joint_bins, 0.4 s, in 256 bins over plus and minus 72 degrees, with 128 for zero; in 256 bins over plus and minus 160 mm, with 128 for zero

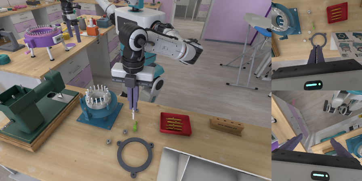R joints -16 126 26 113 -55 82 -146, 376 -332 303, 0 0 -100, 0 100 0, 128. L joints 97 60 -74 70 85 -113 45, 497 474 296, 0 0 -100, -59 81 1, 4. Torso joints 369. Base. Camera 744 759 685, -52 -57 -64, -75 66 2

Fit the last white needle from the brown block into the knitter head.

128 128 128 128 128 128 128 255 136 106 114 123 138 134 124 0 127 128 128 128
